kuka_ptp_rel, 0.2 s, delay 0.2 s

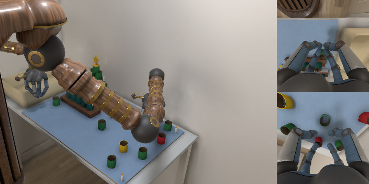R joints 60 51 -88 98 52 -96 51, 650 -312 123, 0 1 -100, 96 -28 -1, 56, tips 0 -38 179, 37 0 179, 0 38 179, -37 -1 179. L joints 93 69 -125 138 50 -85 8, 367 339 137, 0 0 -100, -70 71 0, 13, tips 0 16 179, 16 0 178, 0 -16 179, -16 0 179. Torso joints 449. Base. Camera -380 -985 1021, 69 52 -50, 63 -77 7

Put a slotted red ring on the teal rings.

R: PTP_REL {A1 0.96, A2 -0.39, A3 0.48, A4 -2.49, A5 -0.64, A6 1.23, A7 0.49}
R: GRIP(56.0)
L: GRIP(12.5)
